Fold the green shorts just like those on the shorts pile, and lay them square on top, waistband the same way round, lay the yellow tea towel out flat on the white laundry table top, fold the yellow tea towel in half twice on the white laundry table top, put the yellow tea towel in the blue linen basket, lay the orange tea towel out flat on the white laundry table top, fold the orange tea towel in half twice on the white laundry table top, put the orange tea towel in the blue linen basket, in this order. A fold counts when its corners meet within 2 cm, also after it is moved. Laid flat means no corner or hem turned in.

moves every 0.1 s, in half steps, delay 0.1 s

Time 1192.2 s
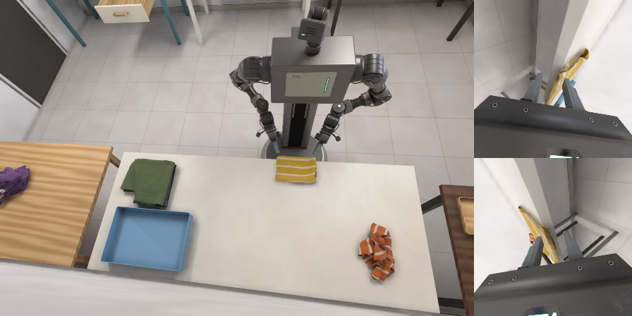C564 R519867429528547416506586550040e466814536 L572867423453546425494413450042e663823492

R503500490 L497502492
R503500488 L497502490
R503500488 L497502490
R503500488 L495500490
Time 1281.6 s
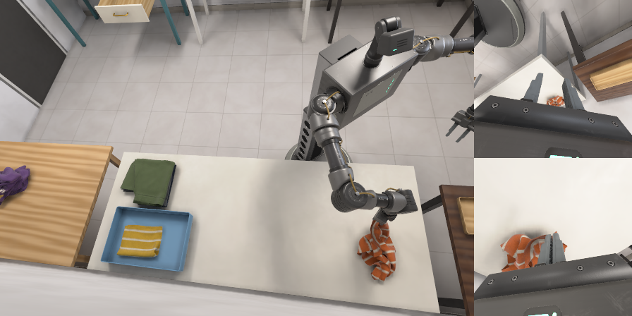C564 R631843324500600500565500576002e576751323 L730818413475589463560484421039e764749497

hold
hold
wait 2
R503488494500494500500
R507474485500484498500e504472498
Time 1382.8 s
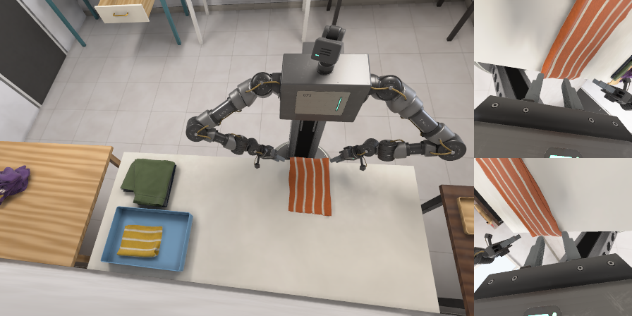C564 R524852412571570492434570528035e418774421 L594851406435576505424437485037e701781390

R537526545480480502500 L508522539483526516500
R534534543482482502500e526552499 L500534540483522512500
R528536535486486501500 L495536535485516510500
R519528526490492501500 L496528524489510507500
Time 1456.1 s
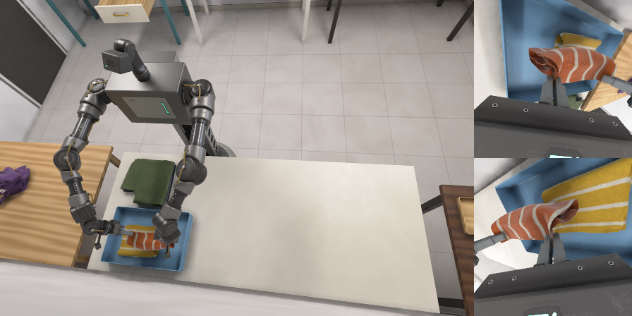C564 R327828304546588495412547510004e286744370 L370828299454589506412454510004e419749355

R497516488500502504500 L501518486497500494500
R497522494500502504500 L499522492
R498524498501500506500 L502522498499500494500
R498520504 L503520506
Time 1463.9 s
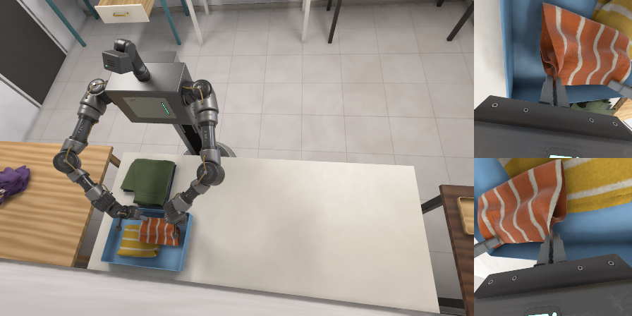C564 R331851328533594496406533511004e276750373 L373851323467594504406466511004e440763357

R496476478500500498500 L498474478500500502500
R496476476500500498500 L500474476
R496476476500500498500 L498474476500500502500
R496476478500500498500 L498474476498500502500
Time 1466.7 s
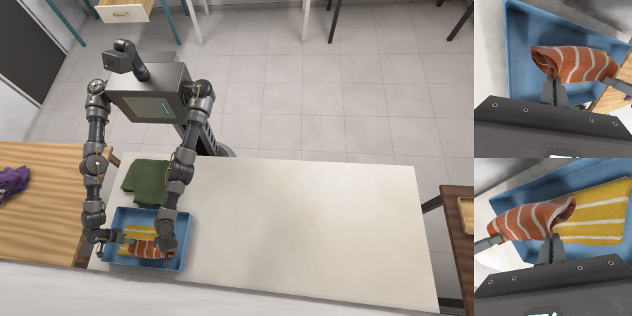C564 R327836297541591495410542510004e304759370 L369836292459591505410458511004e408760359

R500502500
hold
hold
hold
L500500500
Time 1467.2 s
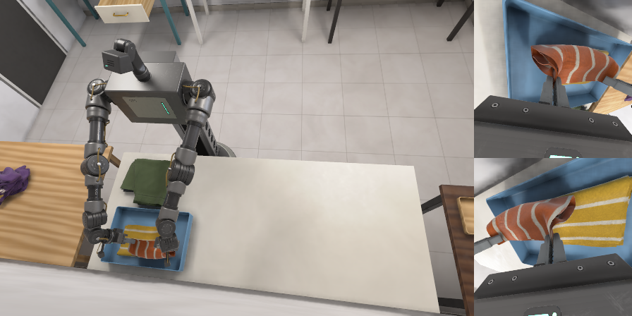C564 R327837297541591495410542510004e304760371 L369837292458591505410458511004e408761359

hold
hold
hold
R498502504 L500502504e508488495
R499506508 L501506510500498498500e511480493
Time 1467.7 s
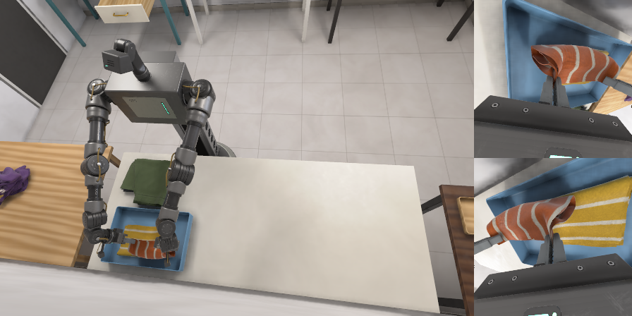C564 R327837297541591495410542510004e304759370 L369837292458591505410458511004e408760359

R499510514500502502500 L501510514e511482493
R502514520 L502514520500500498500e515484492
R502514522 L502514522e523484492
R502512522500500502500 L502512522500500498500e527484491
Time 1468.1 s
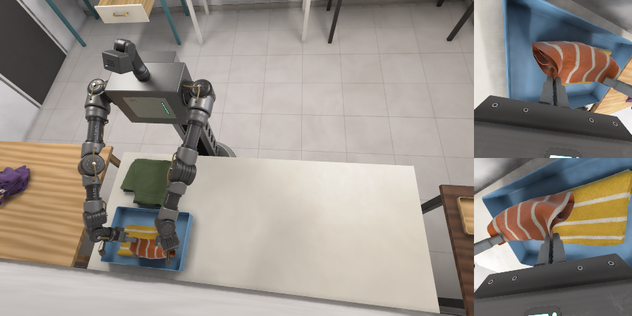C564 R327839300541591495410541511004e299756370 L369839295459591504409459510004e412757357

R502510524 L504510522e531486491
R502508524502498502500 L502510524500500498500e531488493
R502510524502498502500 L502510524e532494495
R504510524500500502500 L504510524500500498500
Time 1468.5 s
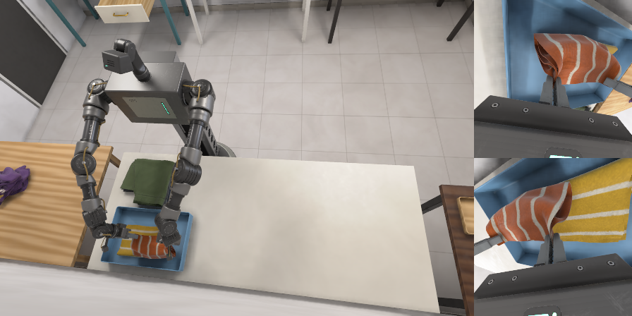C564 R328841305540592496409540511004e293754370 L370842300460592504409460510004e419754356

R502510524 L504510524
R502508522500500502500 L502508524500500498500
R502510522 L502510524
R502510522500500502500 L502510522500500498500
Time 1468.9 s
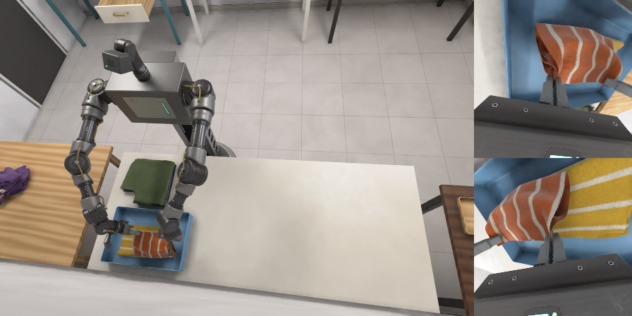C564 R328844309539592496409539511004e287753371 L370844305461592504408461510004e425754355

R502510524500500502500 L504512522
R502510524500500504500 L502510522500500498500
R502510522e484508504 L502510524500500496500
R504510522500500502500 L502510524
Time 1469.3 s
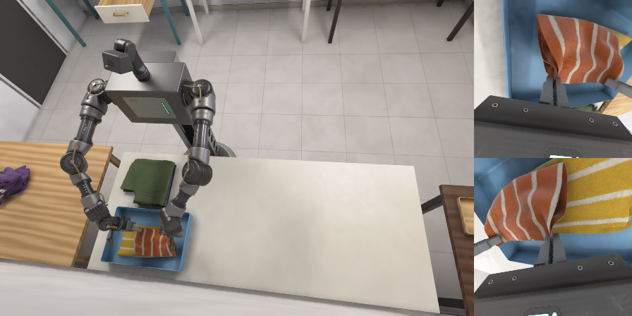C564 R329846314537593496408537511004e283753371 L371846309462593504408462510004e429754355

R502512524500500502500 L502512522
R500514524500500504500 L504512522500500498500
R502512522 L504512522500500496500
R502512522 L502512522
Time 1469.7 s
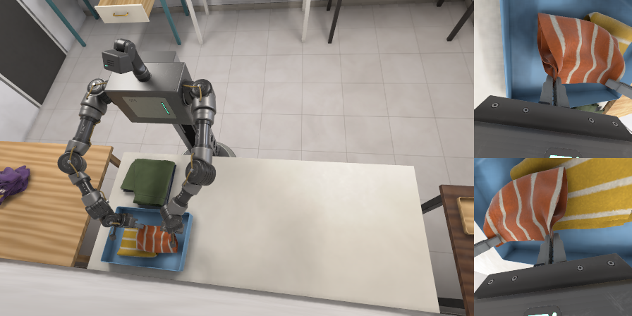C564 R329849319535593496407536511004e279754372 L372849314464593503407464511004e433754355

R502512522500500502500 L502512522
R502514522 L502512522502500498500
R502514520500500502500 L504514522
R502514522502500502500 L504514520500500498500
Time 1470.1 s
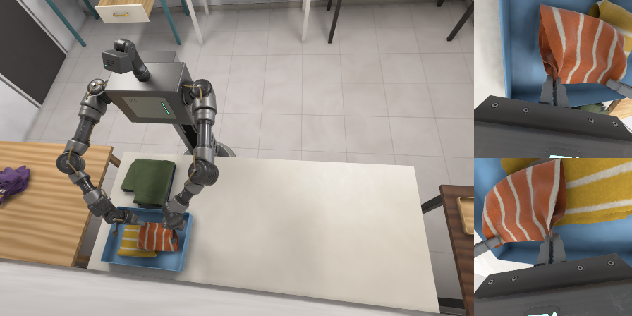C564 R330851323535594496407535511004e277756373 L372851318466594504407465510004e435756355

R500510516 L502512516
R501508512500500502500 L501508512500500498500
R501504506
L502500502
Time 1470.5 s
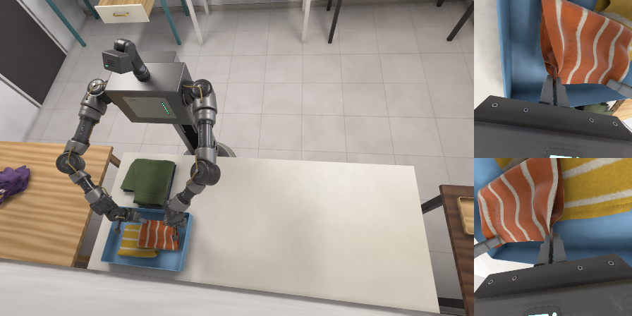C564 R330854326534594496407534511004e276757374 L372854321466594504406466511004e436757356

hold
hold
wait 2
R498500504 L500500504
R499502508 L501502508
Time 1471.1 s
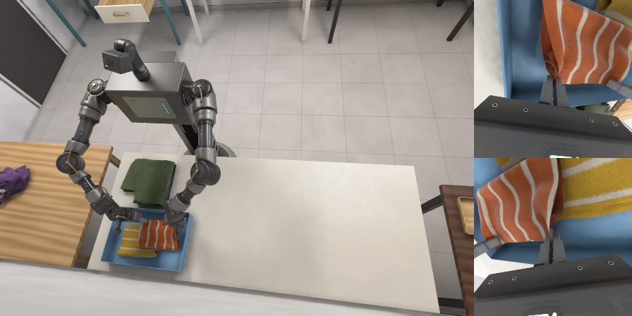C564 R330854326534594496407534511004e276757374 L373854321466594504406466511004e436757356

R501504514500500502500 L501504512
R502506516 L504506516500500498500
R502508516 L504508516
R502510516500498502500 L502510516500500498500
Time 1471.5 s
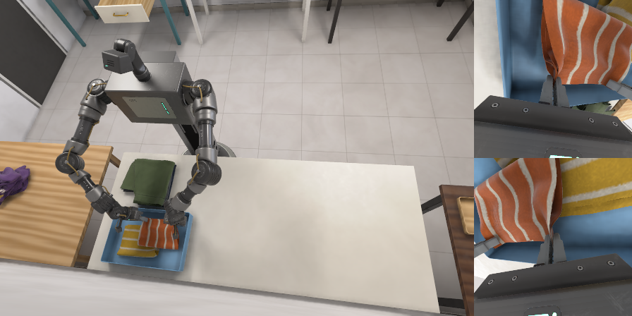C564 R331855329533594496406533511004e274757374 L373855324467594504406467511004e438757356

R502512516 L501512514
R501514514500500504500 L501512514500500496500
R499514512 L503514514
R499516510500500504500 L501516510
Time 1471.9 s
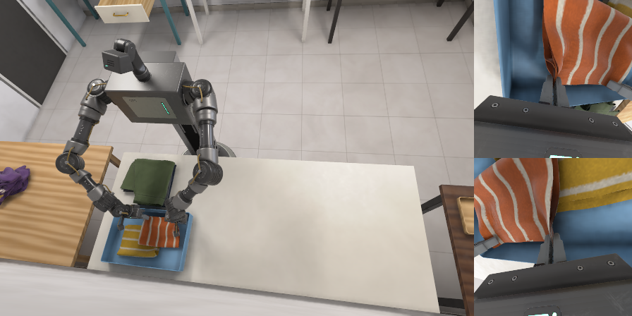C564 R331857332532595497406532511004e274759375 L373857327468595503406468511004e438758356

R499518508 L501518508500500498500
R501516506 L503516506
R500512504 L502514504
R500510502 L502510502
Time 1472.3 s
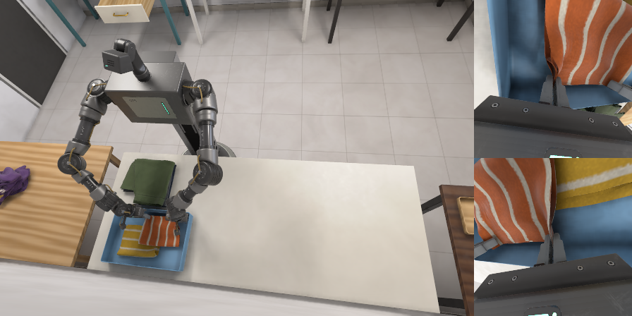C564 R331861333531595497405531511004e275761375 L373861329469595503406469511004e438761356

hold
L500502500
hold
hold
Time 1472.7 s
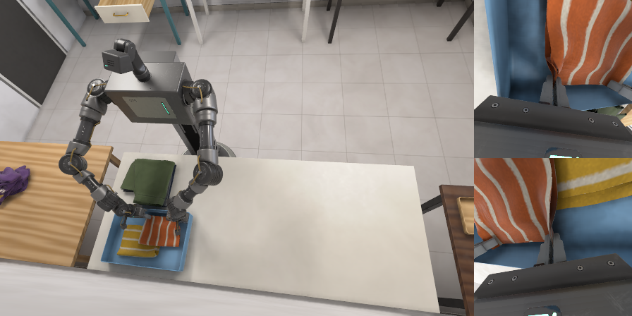C564 R331862334531595497405531511004e275762375 L373862329469595503406469511004e438762357

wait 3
R498502500 L502502500
R498504500 L502504500
R500508500 L502506502
R500508500 L502508502
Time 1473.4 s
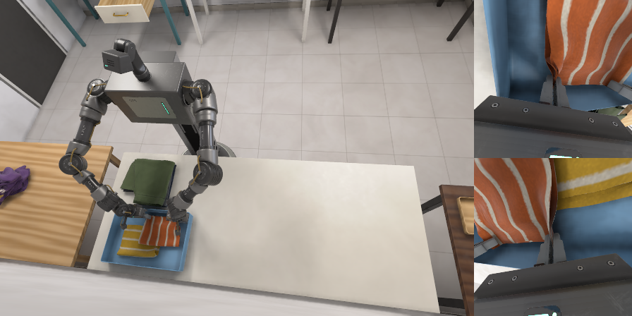C564 R331863334531595497406531511004e275762375 L373863329469595503406469511004e438762357

R500508500 L502508500
R500500500 L500500500
hold
hold
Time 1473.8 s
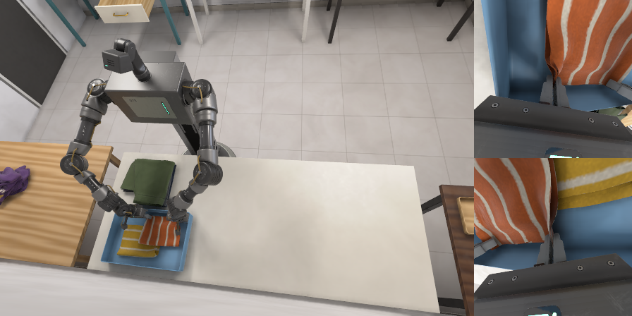C564 R331863334531595497405531511004e275763375 L373863329469595503406469511004e438762357

hold
L502500500
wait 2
R498500500500500500514 L502500500500500498514
R496500500
L502502500
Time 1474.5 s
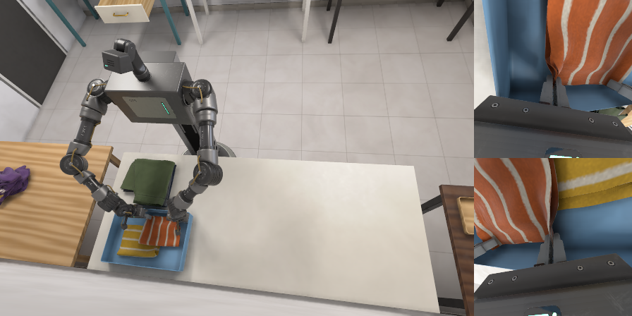C564 R331863334531595497406531511004e275763375 L373863329469595503406469511004e438762357

hold
hold
L500498500
hold
hold
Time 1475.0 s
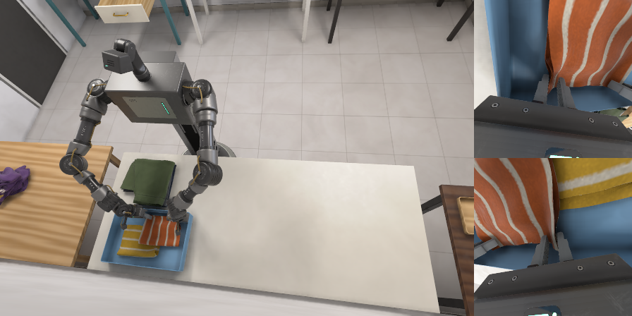C564 R331863334531595497405531511018e275763375 L374863329470595503405470511018e437762357

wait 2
R498496502 L502496500
R494492503 L504492500500500502500
R490490501 L508488499
R488488501 L510486501
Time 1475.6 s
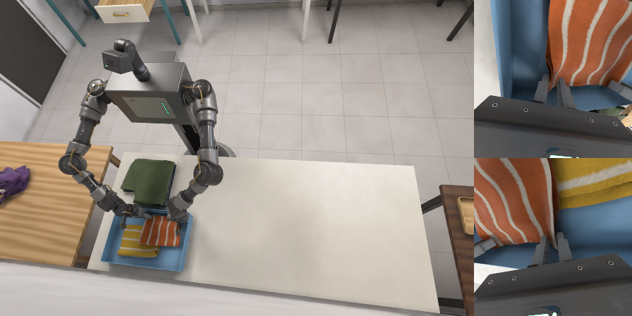C564 R330862334531595497405531511018e274762375 L375861329469595503406469511018e439761357

R486486501 L512484499
R486484503 L512484499
R488484503 L510482499
R488484501500500500503 L510482499500500500503
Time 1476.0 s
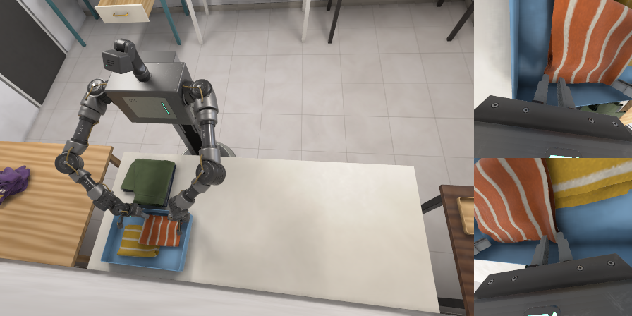C564 R327859334531595497405531511018e270759376 L377858328469595503406469511018e442759356

R490482501 L508482499
R492482501500500500505 L506482499502500500505
R494480501 L504480500
R494480501 L502480500
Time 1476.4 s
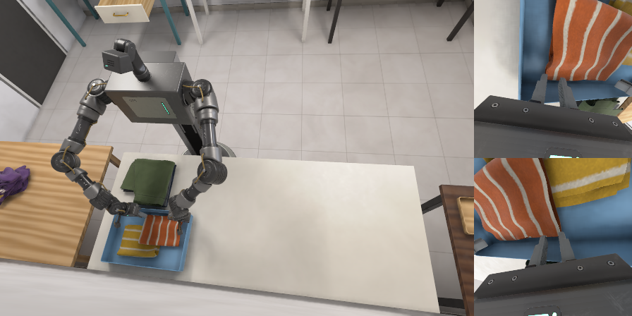C564 R325855334531595497405531511023e268757376 L378854328469595504406469511023e444756356

R494480499 L502480500
R496482498500500500503 L502482500500500500503
R496480498 L502482498
R496480498 L502482498
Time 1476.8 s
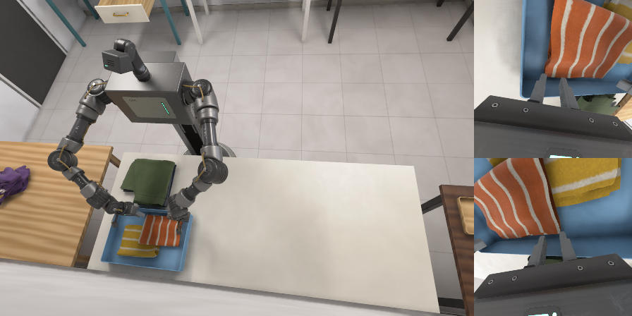C564 R324851334531595496405531511026e266754377 L379850328469595504406469511026e445754356

R496480498 L502480498
R498480500500500500503 L502480498500500500503
R498480498 L502482498
R498482498 L502484498
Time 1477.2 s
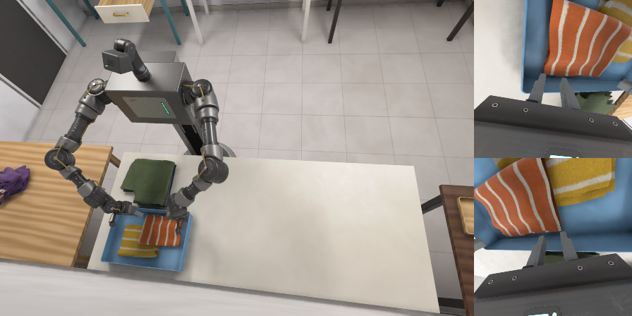C564 R323847334531595496405531511029e265751377 L379846327469595504406469511029e446751356

R498484498 L500486498
R500488498 L500488498
R500494500
hold
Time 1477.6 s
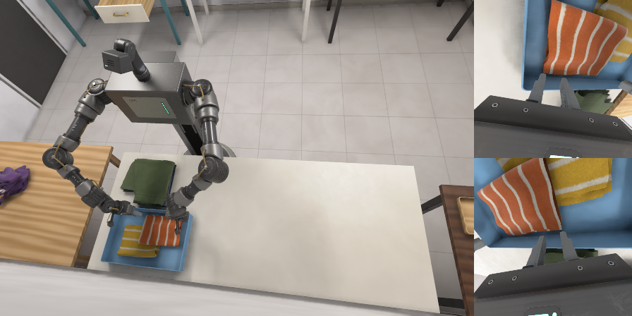C564 R323844333531595496405531511029e265749377 L379844327469595504406469511029e446749356

hold
hold
R496492502500500500506 L506492501500500502506
R494484505500500498515 L512484503500500502515
R491472507500500496500 L524476504498500504500
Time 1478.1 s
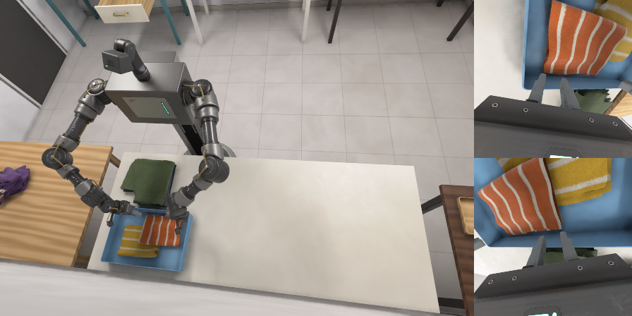C564 R322843334531595496406531511033e263749377 L380843327468595504406468511033e448749356

R487466511500500496520 L531472507498500504520
R481462514500500496500 L537474508500502504500
R480466518500500496507 L539480510500502504507
R478468520499500494500 L542486514500500504500
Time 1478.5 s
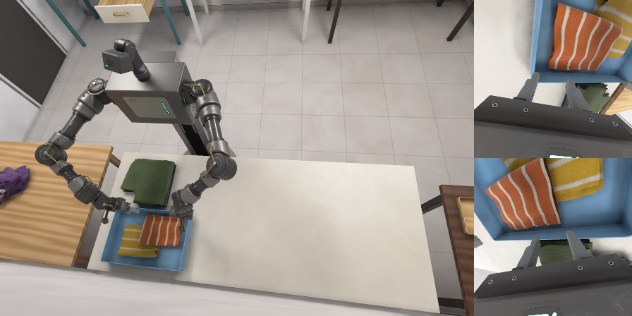C564 R319836337534594496407534511060e256745380 L388837329465594504407465512060e458746358

R478468522499500494506 L542488516500500504506
R478470524 L542490518502500504500
R477474526502500496506 L542490520502500504506e546490520
R477476528 L542492520500500504500e546488518
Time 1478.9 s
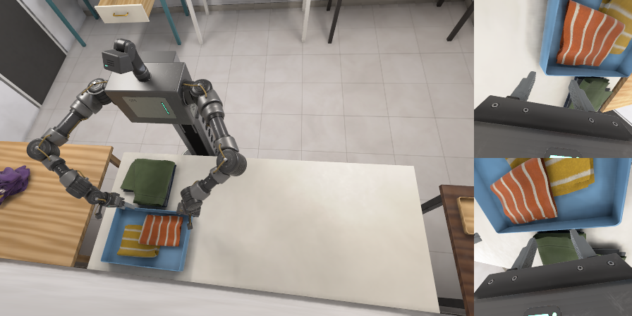C564 R314829342537593496408537511072e248741386 L397835332463593504408462511072e469744362

R477478530500500496505 L540494522500500504505
R477480532500500496500e463482528 L539496524500500504500
R477480530500500496503e463484528 L539496524500500504503
R482486526 L532498519
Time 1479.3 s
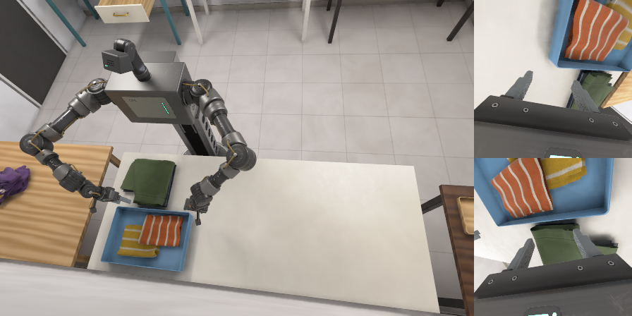C564 R309825348539592495409540511080e240738392 L405834337460592504409460511080e478743367

R486492519 L524500516
R493498509
R496500502 L502500502
hold
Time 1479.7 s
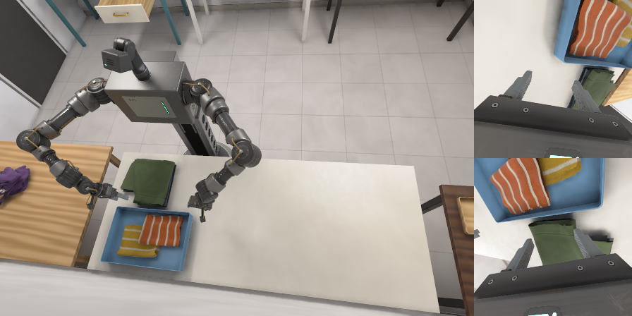C564 R308824351540592495409540510080e238738394 L408834339460591504409459511080e481743368

R500500500500500498500
hold
R500500500500500500500
R498498502 L502498502
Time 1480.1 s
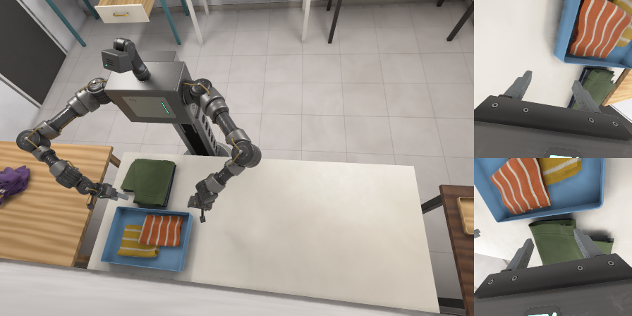C564 R308824351540591495409541510080e238738394 L408834339460591504409459511080e481743368

R495492511498500500500 L505492508500500502500
R492486521498502498503 L510482517498498504503
R489476533496502496500 L513470531494496505500
R484468542494504497504 L516462541494496505504
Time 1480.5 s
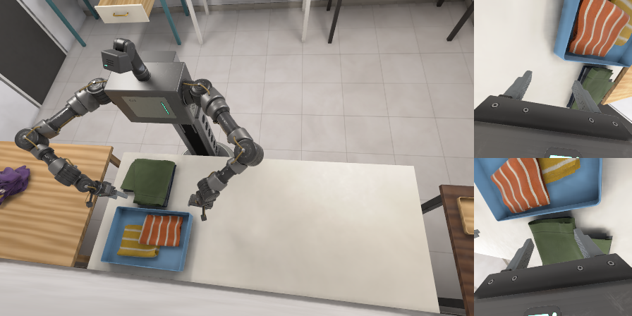C564 R306821354541591493410542511083e234737398 L410831342458591502410458510083e486741372

R483464548492504497500 L518456544494496505500
R481466548491504495500 L518458542495496507500
R480466546493502495500 L518458542495498507500
R480466546494502497503 L518458542493498507504
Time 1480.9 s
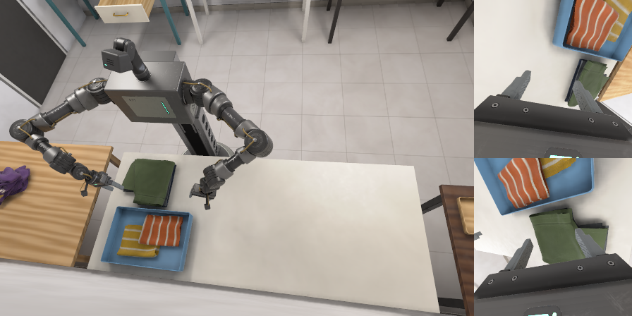C564 R302814364544589487411545511084e224735409 L414822351454589497411455510084e497738380

R482466546494504497500 L520458542492496505500
R483468548494504497500 L520460542494496505500
R480466546492504497500 L518458542495496507500
R482468544493502495503 L516460541495496507500
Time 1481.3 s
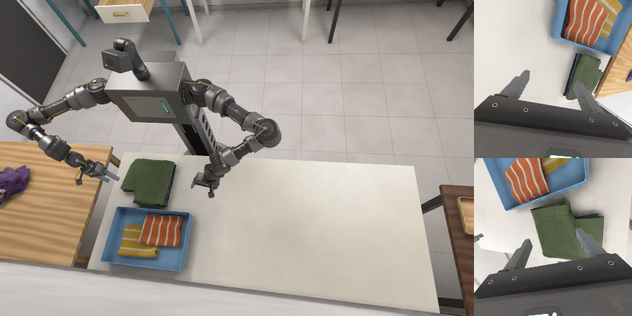C564 R298807374545587480413548510087e217734422 L418813360451587491413451510088e506736391

R485474536496502496500 L515468533496498504500
R490480525496502498500 L510478523498500502503
R495490513 L505488512
hold
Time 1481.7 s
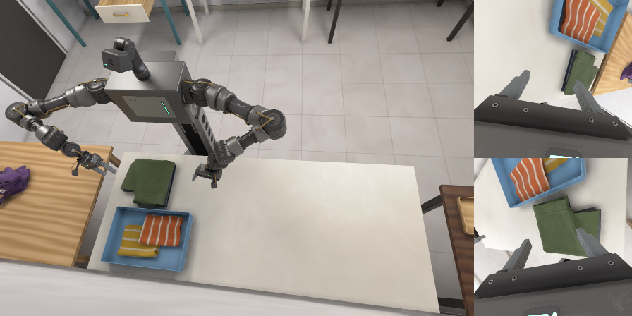C564 R296803380546586477414550510090e213733430 L420808366449585489414450510091e511735397

hold
hold
hold
hold
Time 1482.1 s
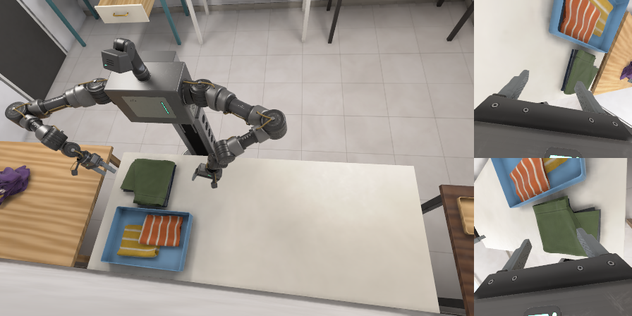C564 R296803380546586477414549510090e214733430 L420808365449585489414450510091e511735397

hold
hold
hold
hold
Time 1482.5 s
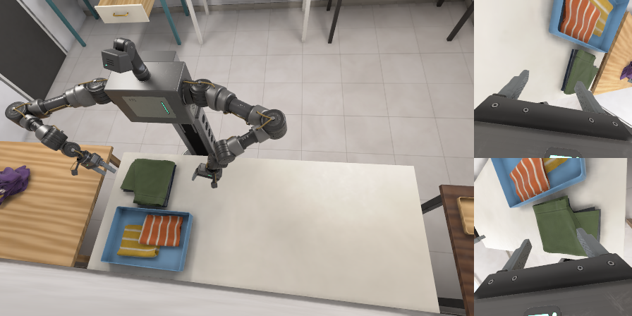C564 R296803380546586477414549510090e214733430 L420808365449585489414450510091e511735397

hold
hold
hold
hold
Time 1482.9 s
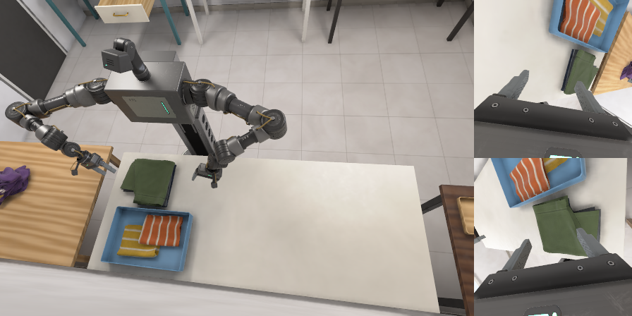C564 R296803380546586477414549510090e214733430 L420808365449585489414450510091e511735397

hold
hold
hold
hold
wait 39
done
